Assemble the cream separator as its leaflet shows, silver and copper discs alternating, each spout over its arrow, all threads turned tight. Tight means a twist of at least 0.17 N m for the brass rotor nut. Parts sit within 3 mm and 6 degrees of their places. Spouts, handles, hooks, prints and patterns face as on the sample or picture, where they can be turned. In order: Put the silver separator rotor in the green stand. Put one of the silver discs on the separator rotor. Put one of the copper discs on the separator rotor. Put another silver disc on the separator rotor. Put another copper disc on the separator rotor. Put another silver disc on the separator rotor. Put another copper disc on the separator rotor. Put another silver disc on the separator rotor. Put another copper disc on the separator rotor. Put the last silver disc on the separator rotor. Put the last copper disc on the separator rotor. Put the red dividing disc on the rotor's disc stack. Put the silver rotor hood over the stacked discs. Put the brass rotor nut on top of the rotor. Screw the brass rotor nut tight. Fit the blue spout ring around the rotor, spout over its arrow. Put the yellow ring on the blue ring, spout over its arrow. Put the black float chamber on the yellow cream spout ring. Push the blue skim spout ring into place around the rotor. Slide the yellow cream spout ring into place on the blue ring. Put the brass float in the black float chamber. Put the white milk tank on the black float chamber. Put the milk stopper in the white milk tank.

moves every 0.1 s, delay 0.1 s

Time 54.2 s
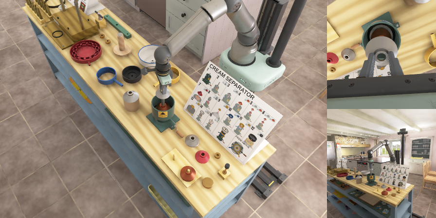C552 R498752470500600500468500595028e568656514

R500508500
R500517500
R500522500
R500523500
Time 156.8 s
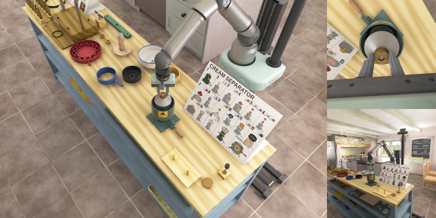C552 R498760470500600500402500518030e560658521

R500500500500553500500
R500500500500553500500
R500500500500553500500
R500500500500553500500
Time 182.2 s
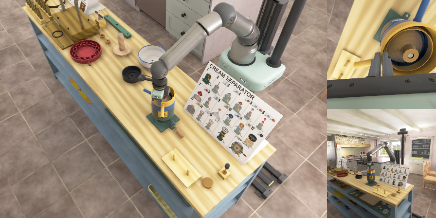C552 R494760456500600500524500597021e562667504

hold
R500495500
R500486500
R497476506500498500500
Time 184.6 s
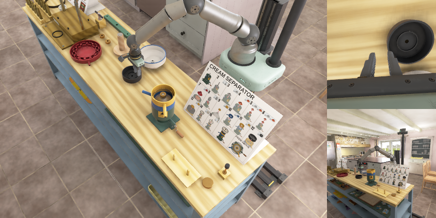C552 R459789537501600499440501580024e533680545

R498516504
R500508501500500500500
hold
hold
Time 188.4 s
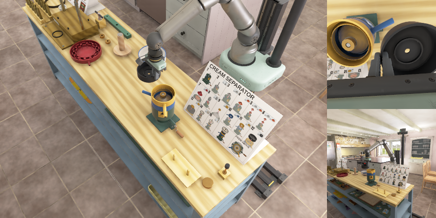C552 R491746485499600500437500578004e565653526

R525484458
R526490458
R525497459
R519508469
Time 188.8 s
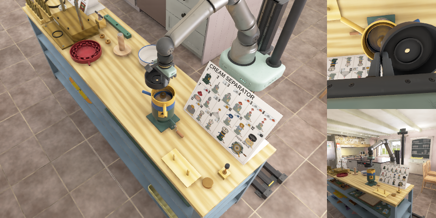C552 R501741468499600500437500578004e569652521

R511517482
R504517493
R501512498
R500505500
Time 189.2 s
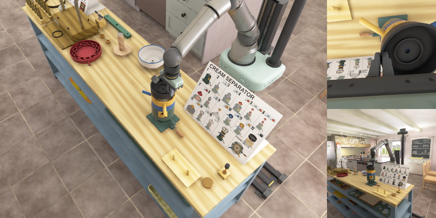C552 R507747459500600500437500578004e569655516

hold
hold
hold
R500504501
R501509502
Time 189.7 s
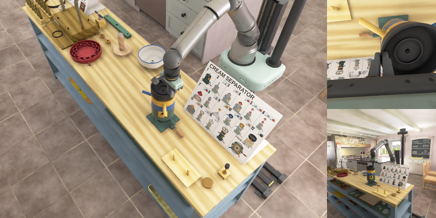C552 R507748459500600500437500578004e569655516

R501510502
R500508501
R500505500
hold
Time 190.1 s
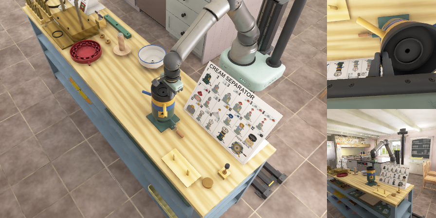C552 R507752459500600500437500578004e568655515

hold
hold
R500500500500500500523
hold
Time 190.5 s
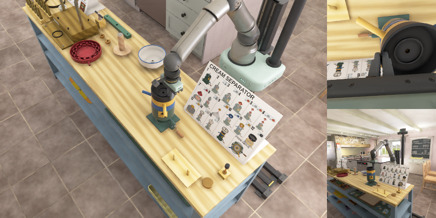C552 R508752459500600500437500578025e568655515

hold
hold
R500499500
R500491500
R499481501
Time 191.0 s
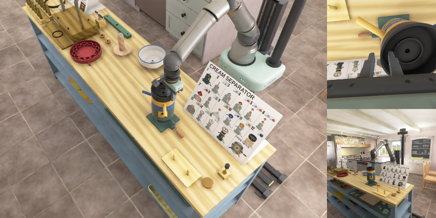C552 R507750459500600500437500578027e568655516

R494471505500504500500
R487468510500510500500
R481479515500514500500
R477493518500517500500
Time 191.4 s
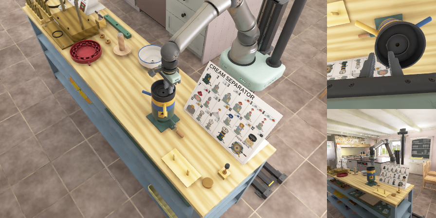C552 R502739464499600500448500585027e569653518

R476499519500519500500
R476500519500519500500
R475500519500518500500
R475500519500518500500
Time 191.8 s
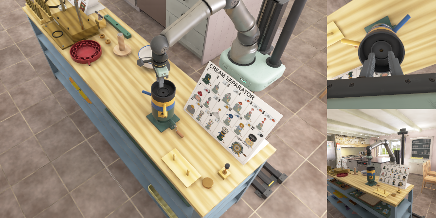C552 R493738471499600500472500596027e566655519

R476500519500518500500
R476501519500518500500
R477503518500519500500
R479507516500519500500
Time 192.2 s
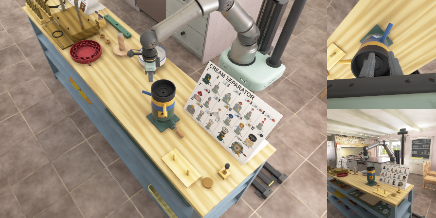C552 R482739479500600500500500600027e561658520

R485517512500518500500
R490528508500518500500
R495538504500518500500
R498544501500518500500
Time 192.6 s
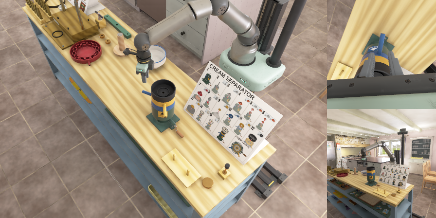C552 R475751484500600500532500595027e555664518

R500540499500516500500
R501532500500512501500
R500521500500508501500
R500512500500505500500
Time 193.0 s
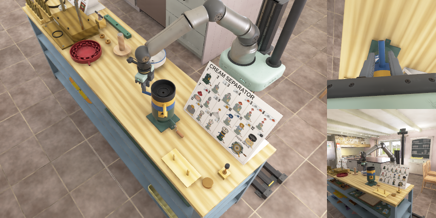C552 R476765484500600500550500587027e552669514

R500505500
hold
hold
hold
R500508500
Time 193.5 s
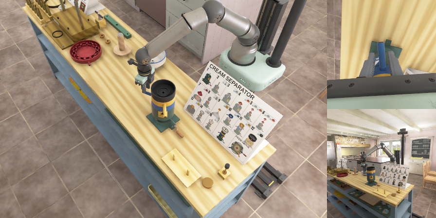C552 R476767484500600500551500586027e552669514

R500517500
R498517498
R497512495500499500500
R496506491500495500500
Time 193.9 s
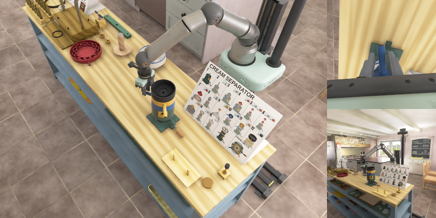C552 R475773484500600500551500586027e550673513

R495502489500491500500
R496500490500490500500
R497500491500489500500
R497500491500489500500
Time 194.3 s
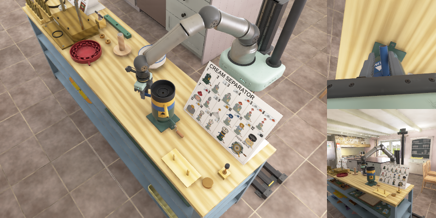C552 R473774479500600500539500592027e548676511

R497500490500490500500
R498500491500490500500
R499500492500491500500
R499500494500493500500
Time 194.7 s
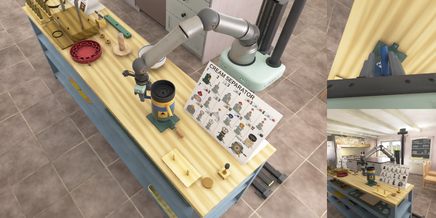C552 R472774475500600500524500597027e546678511

R500500495500495500500
R500500498
hold
hold
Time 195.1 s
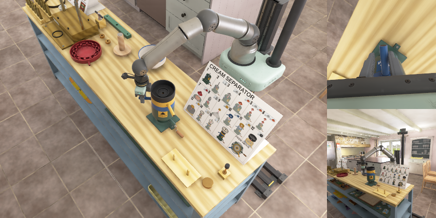C552 R472774474500600500518500598027e546679510

R500500500500500500511
hold
hold
hold
R500494501
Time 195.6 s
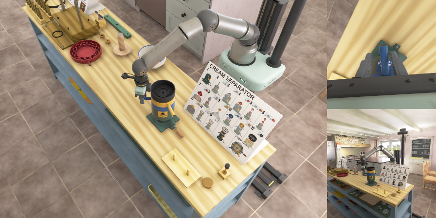C552 R472774474500600500518500598038e546679510

R500485502
R500472503500502500500
R500458502500504500500
R502448500500506500500
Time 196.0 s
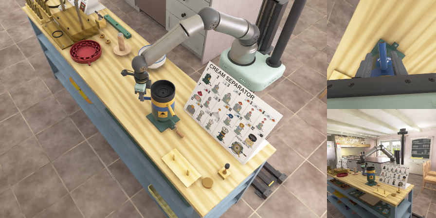C552 R472764475500600500520500598038e549674512

R503446499500507500500
R509454493500510500500
R521467485500515500500
R530480478500518500500
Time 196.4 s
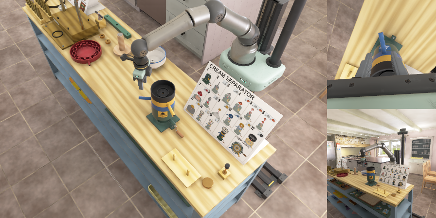C552 R475742473500600500534500594038e556666513

R534491475500519500500
R535499474500519500500
R536501474500518500500
R536501475500518500500
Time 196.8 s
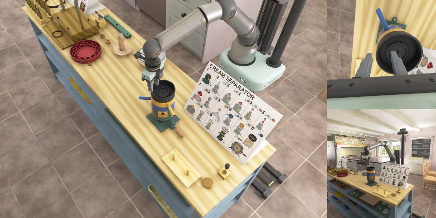C552 R489739463500600500557500582038e564661509

R534503475500519499500
R529510479500519499500
R522523485500519500500
R513531491500517500500
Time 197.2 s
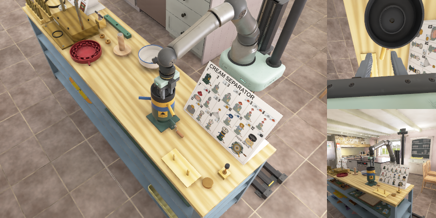C552 R504741452500600500578500563038e573659505

R505535496500514500500
R500530499500511500500
R500519500500507500500
R500509500
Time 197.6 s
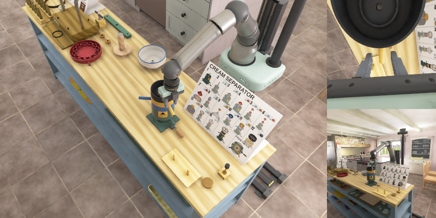C552 R507755450500600500590500543038e574662500

R500503500
R500501500500500500500
hold
hold
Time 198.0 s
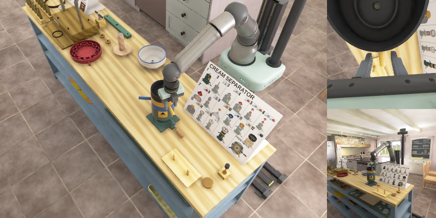C552 R507758450500600500591500541038e574663499

R500504500
R500509500
R500512500
R500512500
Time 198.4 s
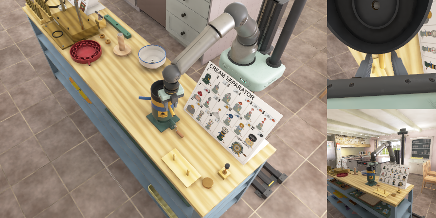C552 R507761450500600500591500541038e573664498

R500509500
R500506500
R500503500
hold
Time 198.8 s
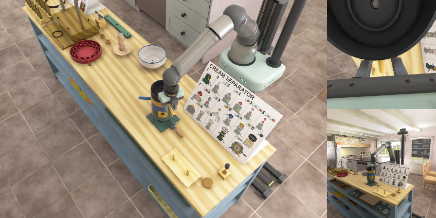C552 R507764450500600500591500541038e572665497

R500500500500500500462
hold
hold
hold
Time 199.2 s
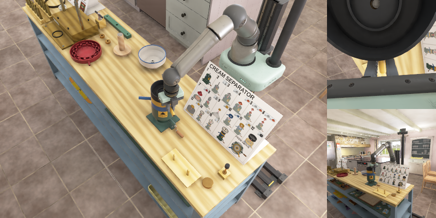C552 R507764450500600500591500541015e572665497

hold
R498500499500502500500
R496499499500505500500
R494499498500508500500
R493499498500509500500
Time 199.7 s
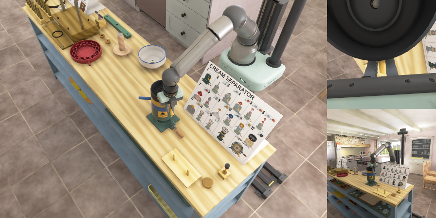C552 R506764449500600500594500534015e572666497

R493500498500510500500
R493499498500510500500
R493500498500510500500
R492500499501510501500
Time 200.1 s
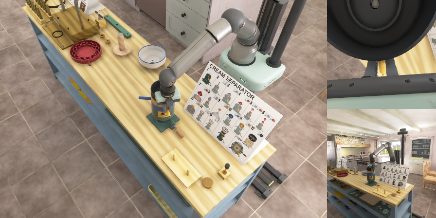C552 R502764448500600500598500519015e570668495

R492500499500509500500
R493499499500509500500
R493499500500509500500
R494500500500508500500
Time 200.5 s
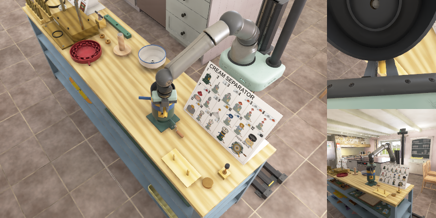C552 R499764448500600500600500505015e569671494

R495500500501506500500
R497501500501504500500
hold
R500500501
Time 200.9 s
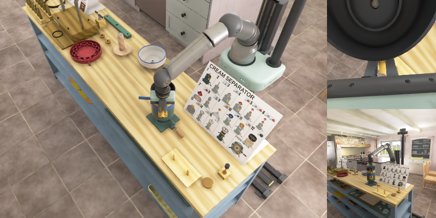C552 R498764448500600500600500498015e568672493

R500500501500500500500
hold
R500500500500500500523
hold
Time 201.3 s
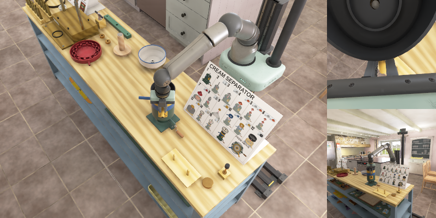C552 R498764448500600500600500498026e568672493

hold
hold
R500499500
R500493500
R500485500
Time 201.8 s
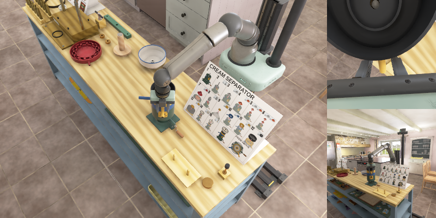C552 R498763448500600500600500498038e568671493

R500478500
R502475498500500500504
R510478487499499500500
R518484474497498500503
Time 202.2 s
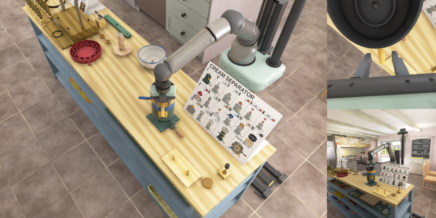C552 R499753446500600499600500499042e571668495

R524497465496498500500
R527511463496498500504
R528519461495497500500
R528521461495497500504
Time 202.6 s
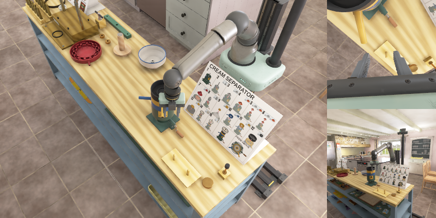C552 R511756429500600492600500503049e576670490

R527523463495498500500
R527525463495498500504
R527525464496498500500
R526526465496498500503
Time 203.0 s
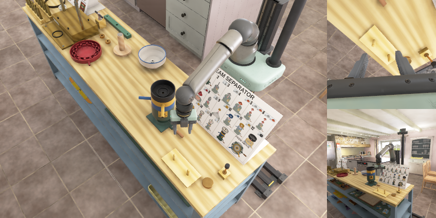C552 R523766413501599486600500506057e579675483

R526526464495497499500
R525526465495497500504
R525527465495498500500
R525528465495498499503
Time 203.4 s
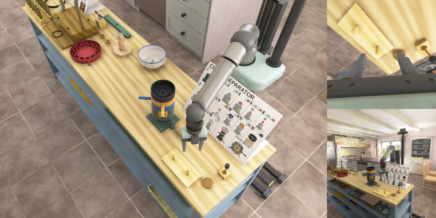C552 R535779397502598479600500510064e582684476

R524528466496498499500
R524529466496498500504
R525530467496498500500
R523530469496498500500
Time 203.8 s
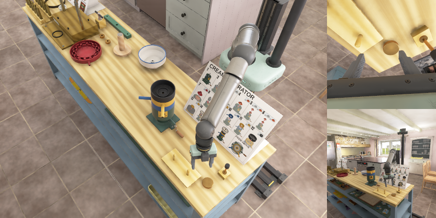C552 R546792382504596474599500513071e584698469

R518527475496498500500
R513523483
R506516491498500500500
R502510496
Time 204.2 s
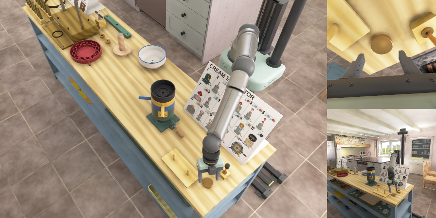C552 R552801374504595470599500515071e586707466

R500504499
R500501499
hold
hold
R500507500
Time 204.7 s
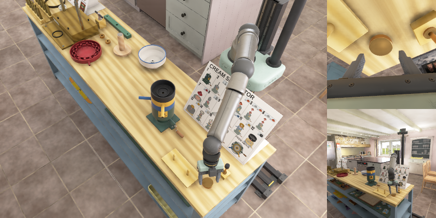C552 R552803373504595470599500515071e586710465

R500513501
R500514501500499499500
R500510500
R500505500500500500500
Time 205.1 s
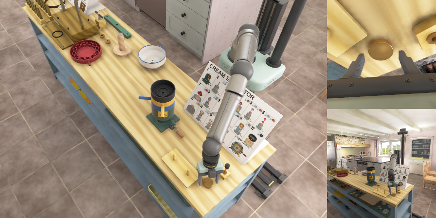C552 R552808373505595470599500515071e585713465

hold
R500500500
R499500500500500500492
R500500500
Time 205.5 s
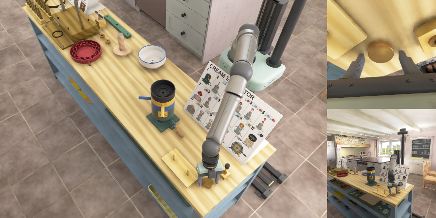C552 R552809373505595470599500515068e585714464

R500500500500500500492
hold
R500500500500500500492
hold
